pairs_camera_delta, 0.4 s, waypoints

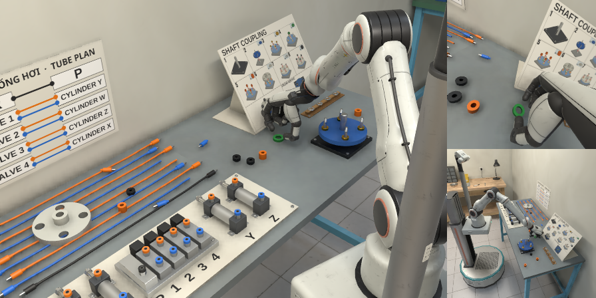R 180 -44 1600, -7 87 48, -59 -43 68, 28, tips 23 32 155, 23 101 156, 9 62 105, -14 57 94, -31 56 84. Base. Camera 880, -4 -83 -56

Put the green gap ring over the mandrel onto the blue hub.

position x=-3 y=+11 z=+8 rotation rx=+0.1 ry=-0.1 rz=+0.0 grip=+1 thumb thumb_x=+0 thumb_y=+0 thumb_z=+0 index index_x=+0 index_y=+0 index_z=+0 middle middle_x=+0 middle_y=+0 middle_z=+0 ring ring_x=+0 ring_y=+0 ring_z=+0 little little_x=+1 little_y=+0 little_z=+0 | base forward=+0 left=+0 turn_left=+0.0
